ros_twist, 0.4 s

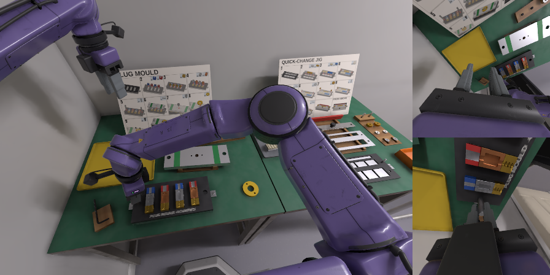R 375 177 78, -8 20 -98, -93 -37 0, 15. L 599 180 322, 0 0 -100, -65 -76 0, 38. Base. Camera 128 -13 596, 66 -11 -74, -17 -99 0

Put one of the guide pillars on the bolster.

right_twist: {linear: {x: 0.000, y: 0.000, z: 0.000}, angular: {x: 0.00, y: 0.00, z: 0.00}}
right_gripper: {position: 0.030}
left_twist: {linear: {x: 0.000, y: 0.000, z: 0.000}, angular: {x: 0.00, y: 0.00, z: 0.00}}
left_gripper: {position: 0.038}
cmd_vel: {linear: {x: 0.000, y: 0.000}, angular: {z: 0.000}}
